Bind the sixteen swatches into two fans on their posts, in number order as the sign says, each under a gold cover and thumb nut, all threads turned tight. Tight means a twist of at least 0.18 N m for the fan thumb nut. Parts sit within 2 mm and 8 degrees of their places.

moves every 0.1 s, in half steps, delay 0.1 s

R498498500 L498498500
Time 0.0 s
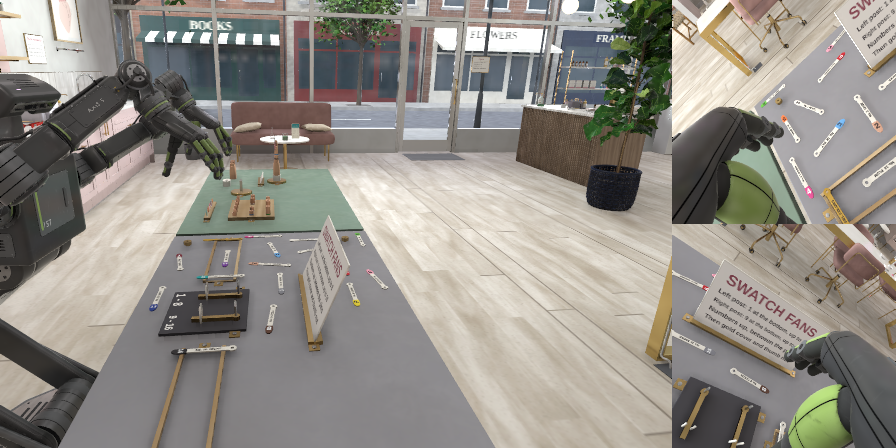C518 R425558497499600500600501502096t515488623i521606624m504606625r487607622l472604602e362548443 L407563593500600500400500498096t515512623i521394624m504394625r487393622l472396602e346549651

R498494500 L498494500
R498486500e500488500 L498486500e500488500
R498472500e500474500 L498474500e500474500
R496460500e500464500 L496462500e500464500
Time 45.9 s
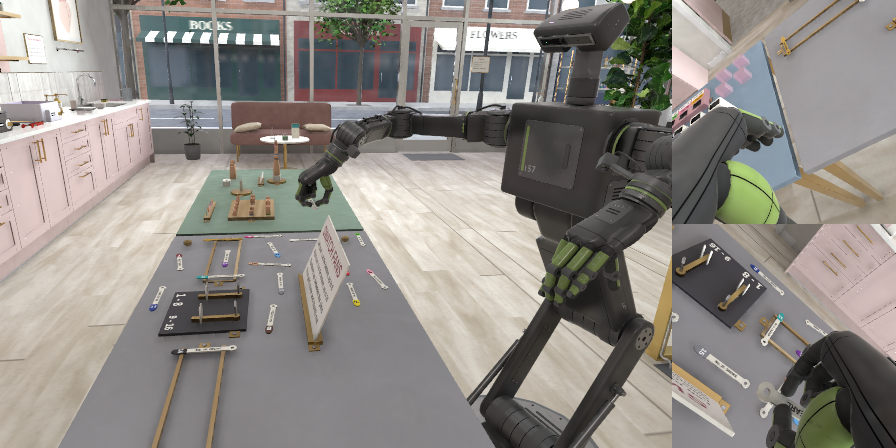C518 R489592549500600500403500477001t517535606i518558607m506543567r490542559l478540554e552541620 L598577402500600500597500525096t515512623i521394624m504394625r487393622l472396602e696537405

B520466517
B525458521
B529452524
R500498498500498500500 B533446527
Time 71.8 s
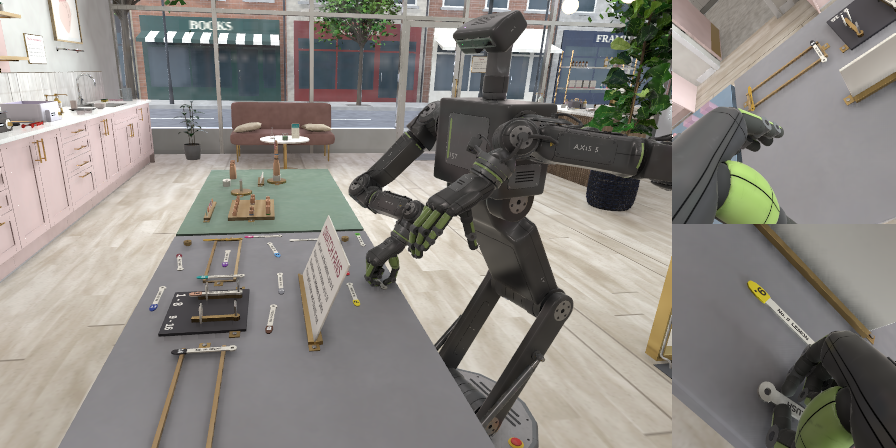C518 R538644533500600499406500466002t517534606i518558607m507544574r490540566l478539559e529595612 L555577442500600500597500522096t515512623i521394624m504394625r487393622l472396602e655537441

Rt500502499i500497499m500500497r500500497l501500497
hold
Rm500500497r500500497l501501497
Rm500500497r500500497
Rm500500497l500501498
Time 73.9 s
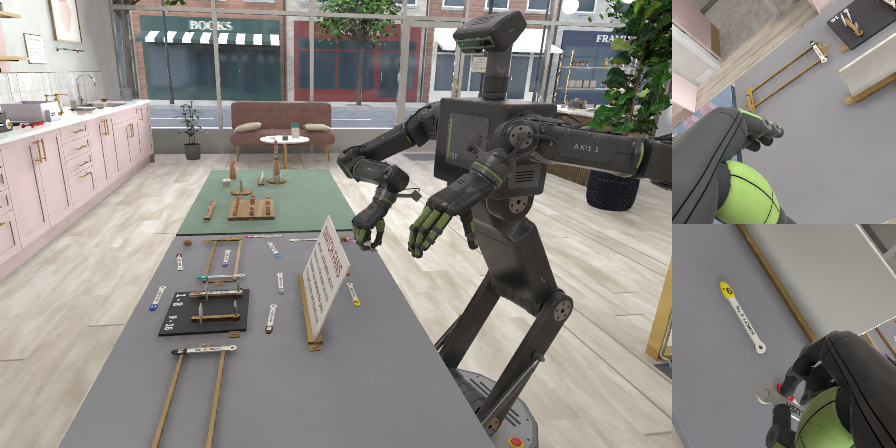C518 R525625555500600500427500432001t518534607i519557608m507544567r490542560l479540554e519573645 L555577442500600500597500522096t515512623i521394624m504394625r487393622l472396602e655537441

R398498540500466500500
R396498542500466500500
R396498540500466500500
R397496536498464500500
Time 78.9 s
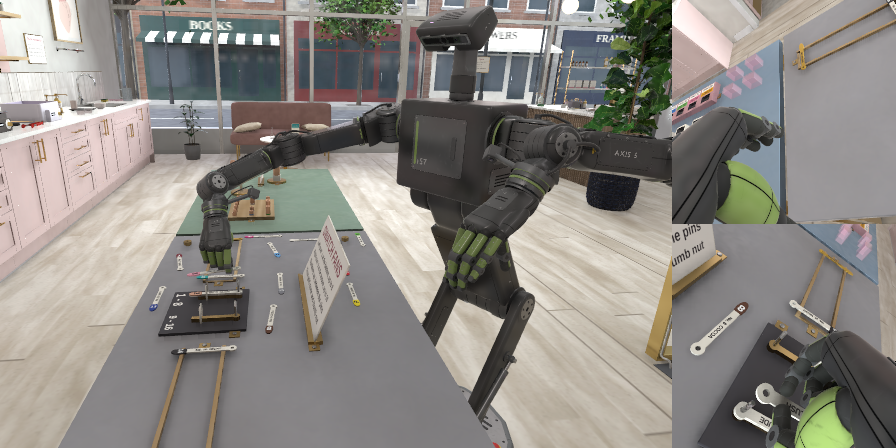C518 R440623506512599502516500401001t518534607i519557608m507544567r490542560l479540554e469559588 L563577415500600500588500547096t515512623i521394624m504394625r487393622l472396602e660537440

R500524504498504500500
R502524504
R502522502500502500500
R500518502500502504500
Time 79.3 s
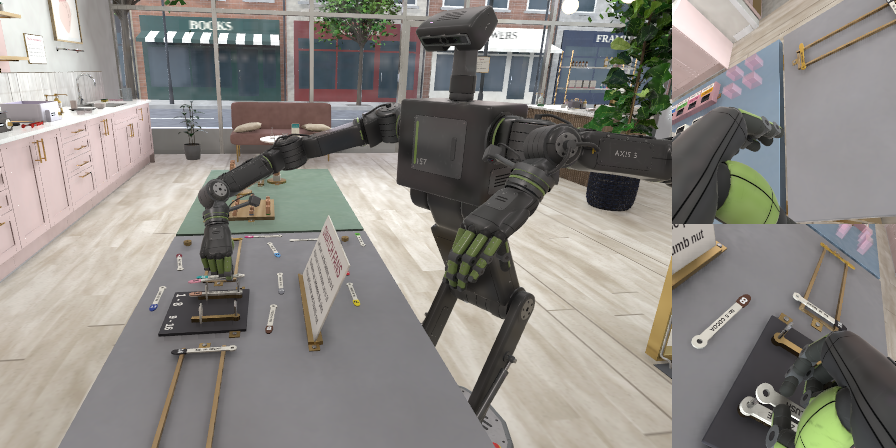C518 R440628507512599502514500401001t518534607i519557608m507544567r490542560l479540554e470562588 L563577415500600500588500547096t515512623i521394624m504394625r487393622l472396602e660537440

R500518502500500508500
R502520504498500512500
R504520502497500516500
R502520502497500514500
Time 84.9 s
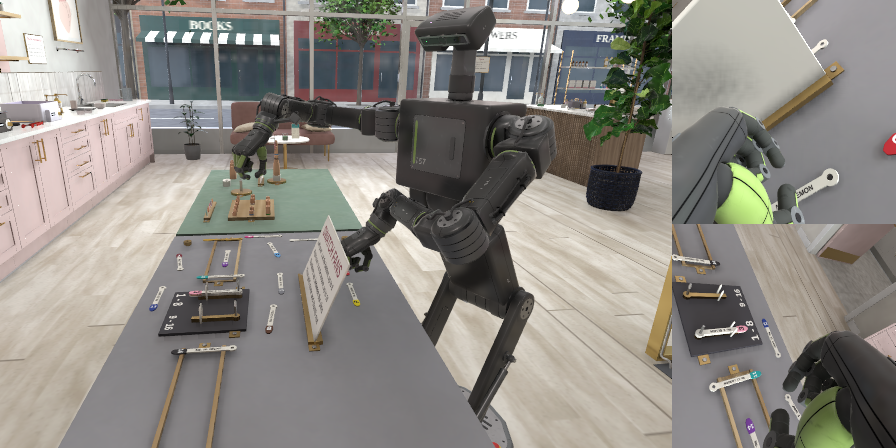C518 R446576558500600499436500423008t518530607i518563608m506543574r490541566l479539560e490537647 L516632527500600500599500516008t517469606i518437608m506456574r490460566l478461560e566578458

hold
hold
R502498500
hold
hold
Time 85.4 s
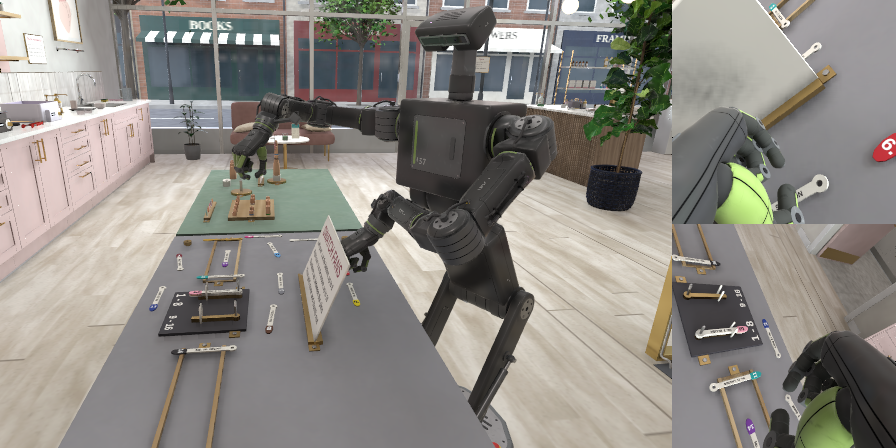C518 R446576558500600499436500423008t518530607i518563608m506543574r490541566l479539560e490537647 L516632528500600500599500516008t517469606i518437608m506456574r490460566l478461560e566578459

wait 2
R504496498 L502498498
R506496496
L504498498
R504496498
hold
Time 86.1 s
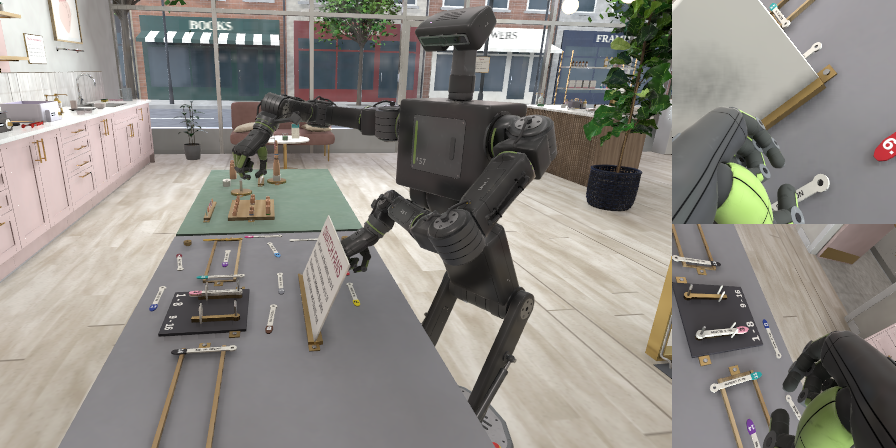C518 R447576558500600500436500423008t518530607i518563608m506543574r490541566l479539560e490537647 L516632528500600500599500516008t517469606i518437608m506456574r490460566l478461560e566578458

hold
L502506500
L504514498502502500500
L506526496500504500500
L506534496500504500500
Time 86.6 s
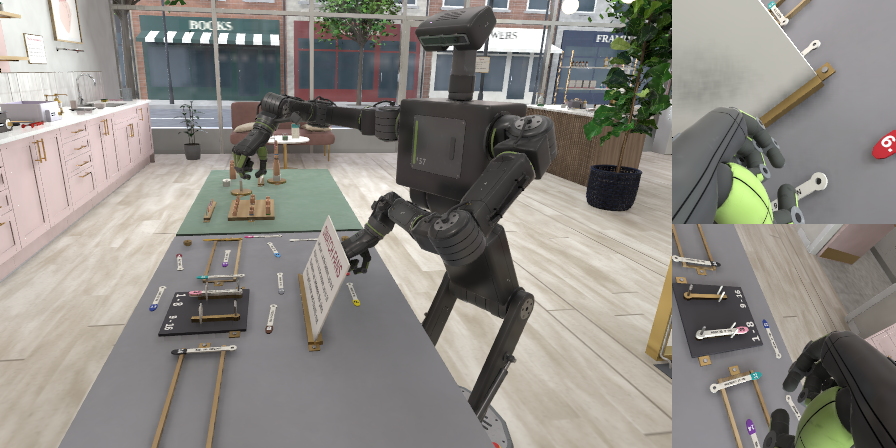C518 R447576558500600499436500423008t518530607i518563608m506543574r490541566l479539560e490537647 L516634528500600500599500515008t517469606i518437608m506456574r490460566l478461560e567580458

L504534496
L504530498e504508502
L504522500
L502516500
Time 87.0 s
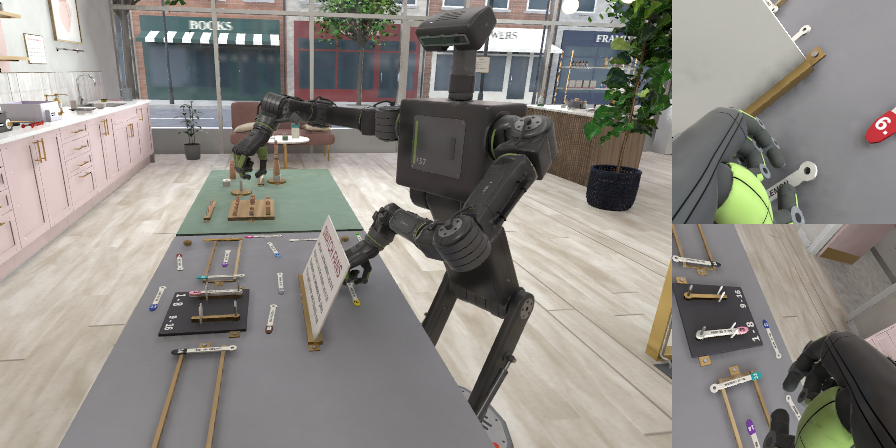C518 R447576558500600500436500423008t518530607i518563608m506543574r490541566l479539560e490537647 L517642527500600500599500514008t517469606i518437608m506456574r490460566l478461560e569582458

L502510500
L502504500
L504504500
Lt500496500i500504501
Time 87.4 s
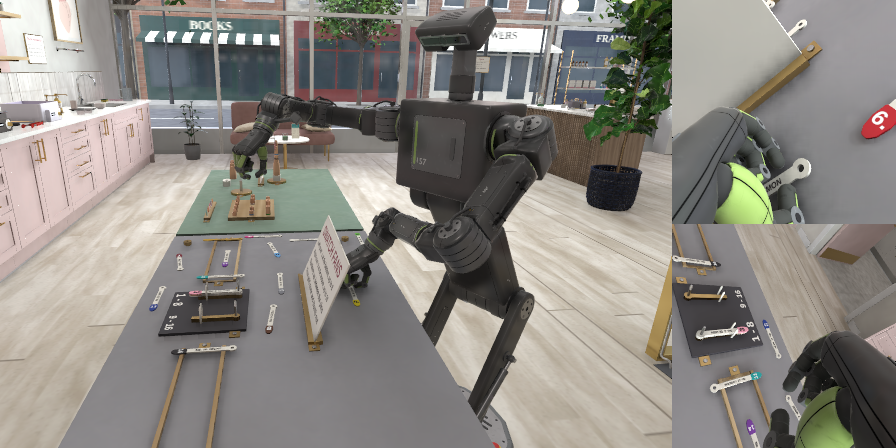C518 R447575558500600499436500423008t518530607i518563608m506543574r490541566l479539560e490537647 L517643527500600500599500514007t517469606i518437607m506456574r490460566l478461560e569583459

hold
hold
Lt500497501i500504501
Li500504501
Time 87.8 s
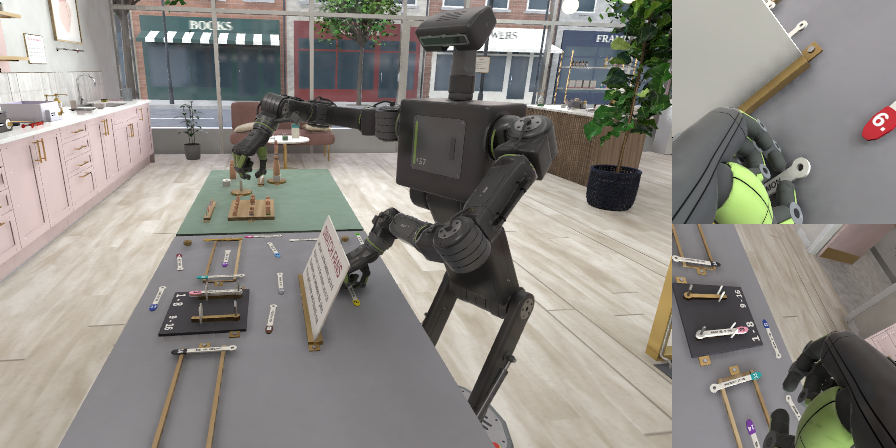C518 R447576558500600499436500423008t518530607i518563608m506543574r490541566l479539560e490537647 L516643527499600500599500514001t517465606i518441607m506456574r490460566l478461560e569583459

Lt500498500i500504501
L506506498t500501499i500501499l501500499
Lt501500498i501502498m500500497r500500497l501500497
hold
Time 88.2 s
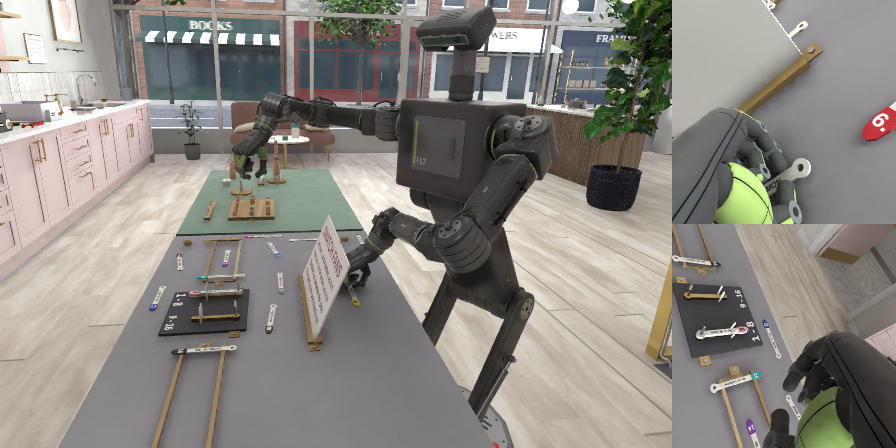C518 R447576558500600499436500423008t518530607i518563608m506543574r490541566l479539560e490537647 L516643527500600500599500514001t517465606i519442607m506456573r490460565l479461559e569583459

Lt500497499i500503500m500500497r500500497l501500497
Lm500500497r500500497l500500498
hold
Lm500500497r500499498l500499498
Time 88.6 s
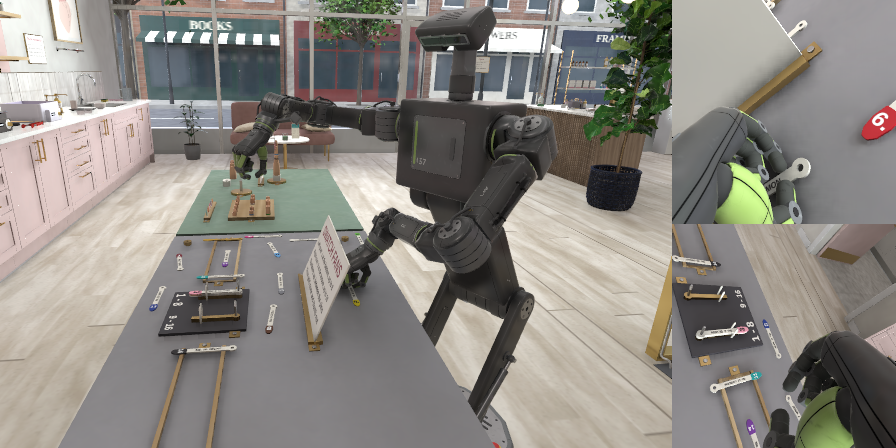C518 R447576558500600499436500423008t518530607i518563608m506543574r490541566l479539560e490537647 L516643527500600500599500514001t517465606i518442607m506456569r490460561l479461555e569583459

hold
L506502498
L506500498t500498499m500500499r500499499l500499499
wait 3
L504500500
L504494500
L504488498
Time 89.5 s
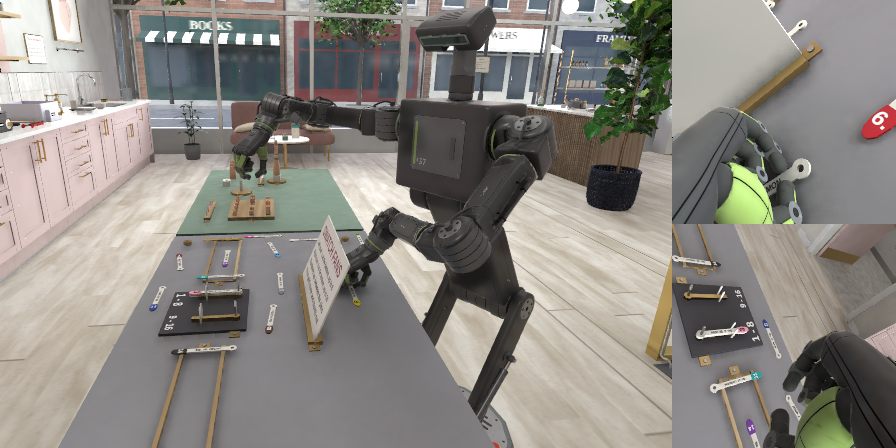C518 R447576558500600499436500423008t518530607i518563608m506543574r490541566l479539560e490537647 L517643527500600500599500514001t517466606i518443607m506456566r490459559l478459554e569582459

L504476496
L504464492500502500500
L511456478500504500500
L521456461500504500500e516464457
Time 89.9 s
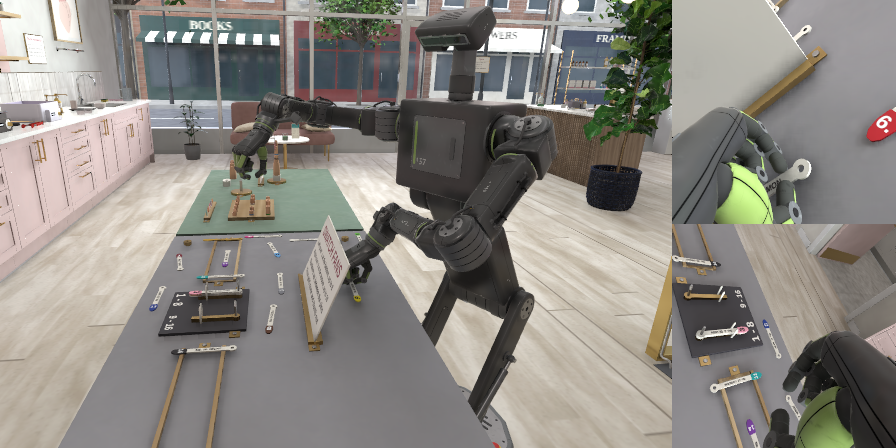C518 R447576558500600499436500423008t518530607i518563608m506543574r490541566l479539560e490537647 L517638526500600500599500513001t517466606i518443608m506456566r490459559l478459554e570579455

L532462437500506500500e538456437
L541470417500510500500e563452424
L548476406500510500500e583448421
L550480402500510500500e597444426
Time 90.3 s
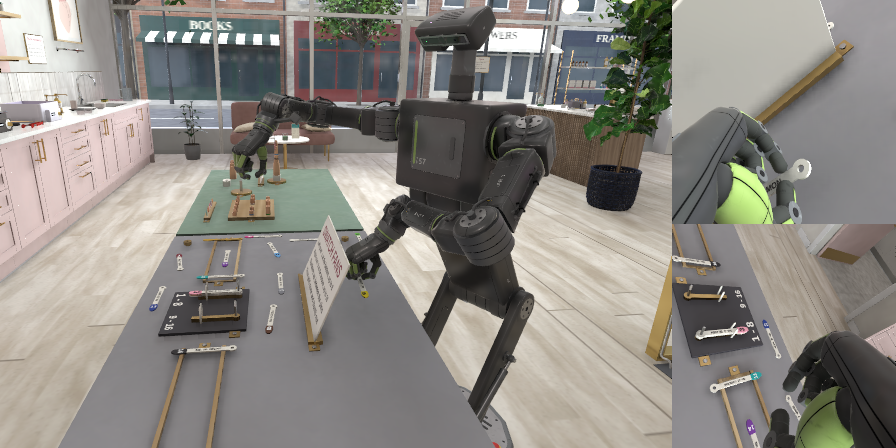C518 R447576558500600499436500423008t518530607i518563608m506543574r490541566l479539560e490537647 L524631511500600500600500507001t517466606i518443608m506456566r490459559l478459554e582569440

L548478400500512500500e608440436
L550480400500512500500e616434446
L550482400500512500500e618430458
L550484398500512500500
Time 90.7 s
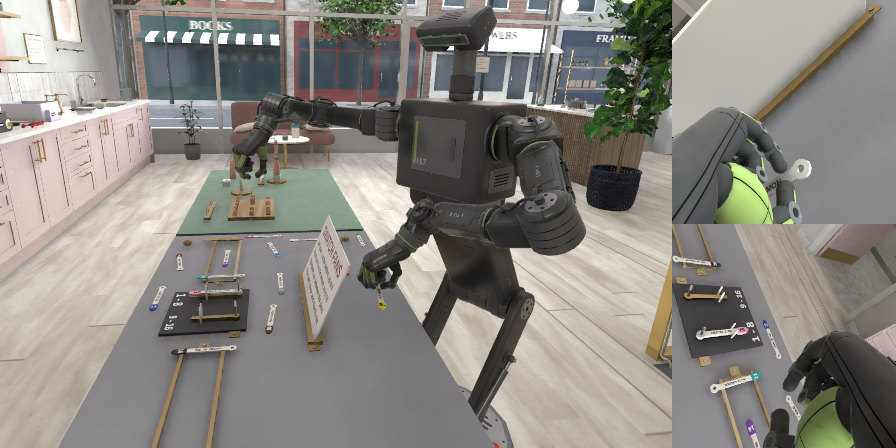C518 R447575558500600499436500423008t518530607i518563608m506543574r490541566l479539560e490537647 L534626490500600500600500499001t517466606i518443608m506456566r490459559l478459554e607555428

L550490396500510500500
L550492398500510500500
L552496400500512498500
L550498400500512498500
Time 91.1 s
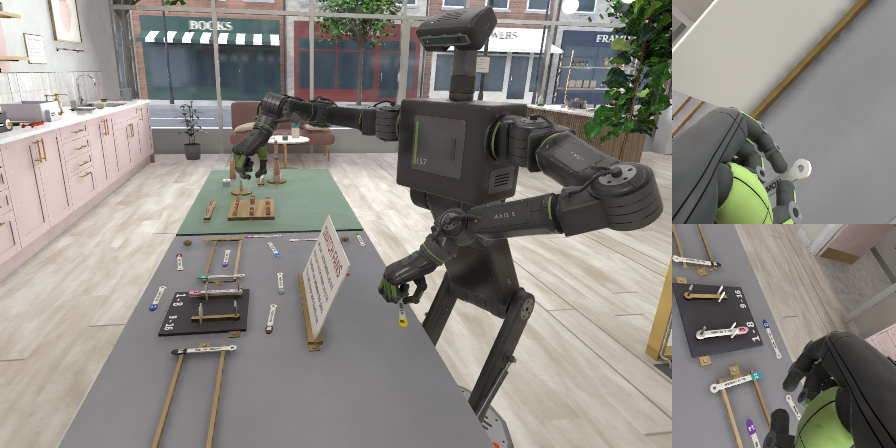C518 R447575558500600499436500423008t518530607i518563608m506543574r490541566l479539560e490537647 L545625468500600500600500491001t517466606i518443608m506456566r490459559l478459554e631544428

L548500400500512500500
L548500404500512500500
L545498410500510500500e551486518
L543496412498510500500e547504518
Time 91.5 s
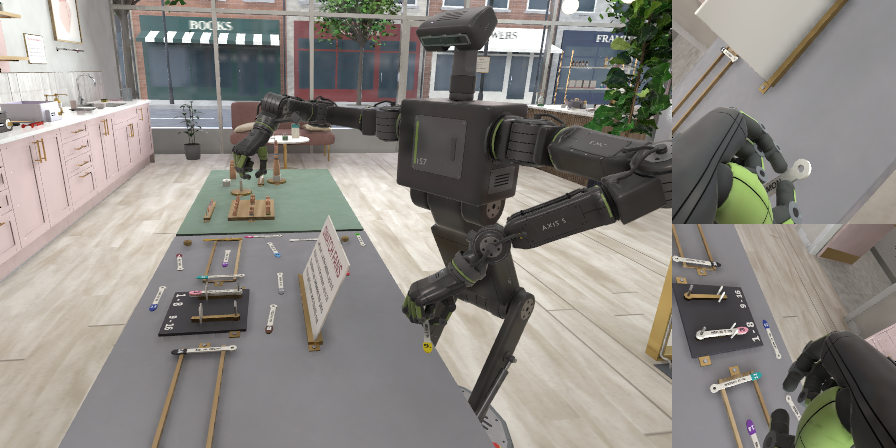C518 R447575558500600500436500423008t518530607i518563608m506543574r490541566l479539560e490537647 L555625446500600501599500483001t517466606i518443608m506456566r490459559l478459554e644538431

L545498412498512498500e541512520
L548496406500512498500
L550494402502512500500
L550492398504512500500
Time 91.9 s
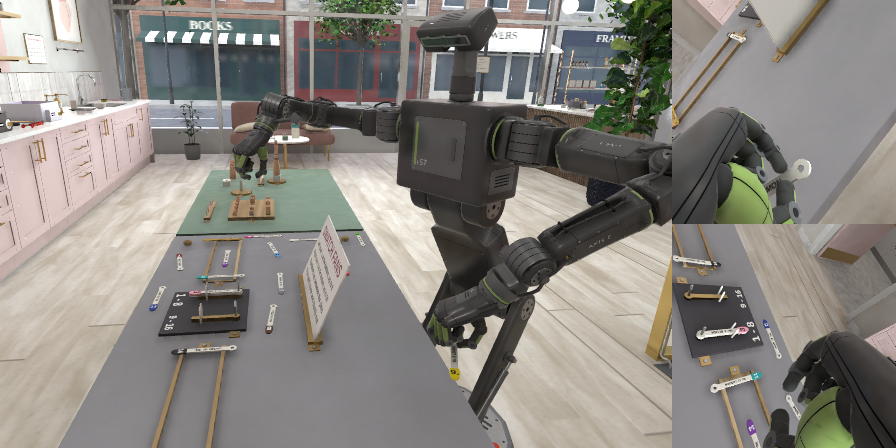C518 R447575558500600500436500423008t518530607i518563608m506543574r490541566l479539560e490538647 L564624426501600500597499476001t517466606i518443608m506456566r490459559l478459554e651540434

L550494400508512498500
L548492398508514496500
L544492406506512496500i501503498m500500501l500500501
L539494415506510498500
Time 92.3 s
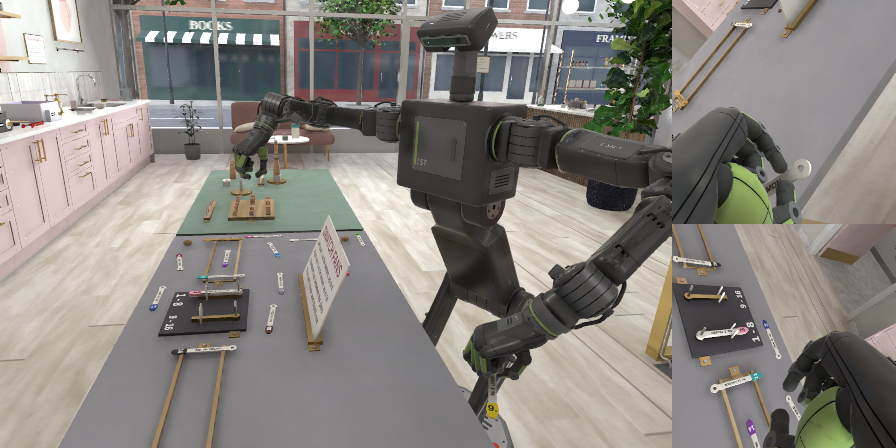C518 R447575557500600500436500423008t518530607i518563608m506543574r490541566l479539560e490538647 L575623404502600506594500467001t517466606i518443608m506456566r490459559l478459554e646542432

L532494433506508498500
L522496457506504496500e455504484
L513496476504502496500
L504496490
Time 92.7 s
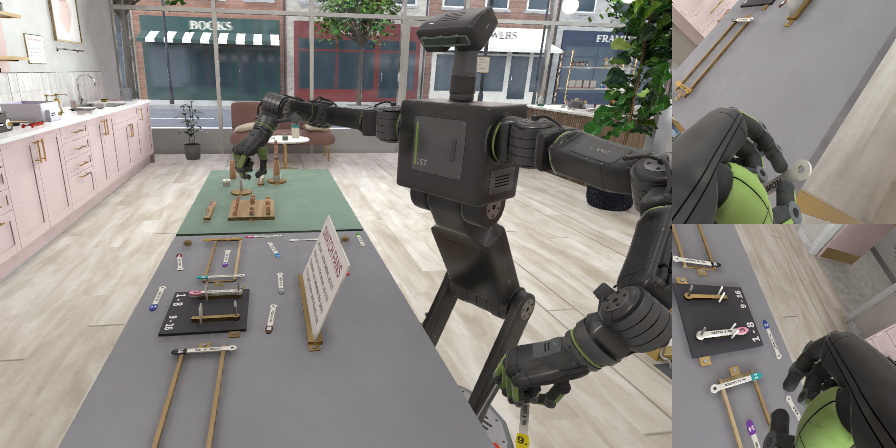C518 R447575557500600500436500423008t518530607i518563608m506543574r490541566l479539560e490537647 L581622391504599511593500463001t517466606i519443607m506456567r490459559l478459554e637543429

hold
L502498502500500500500
hold
hold
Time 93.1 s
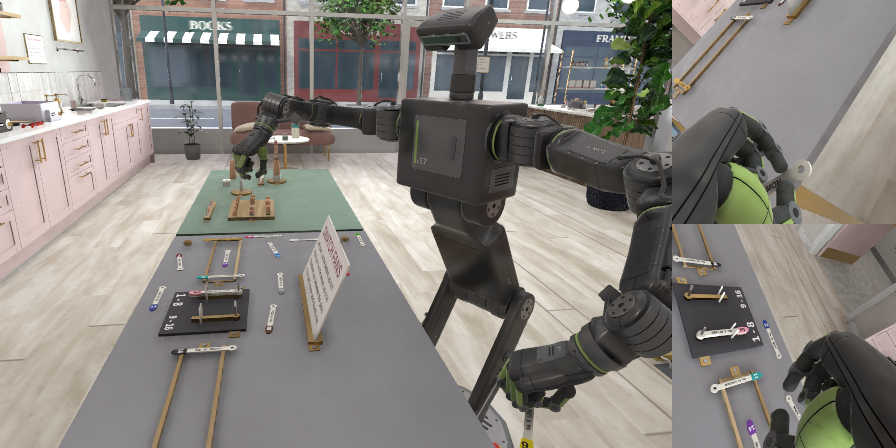C518 R447575558500600500436500423008t518530607i518563608m506543574r490541566l479539560e490537647 L581622391504599511593500462001t517466606i519443607m506456567r490459559l478459554e637543429

Lt501497500
hold
L500498502
hold
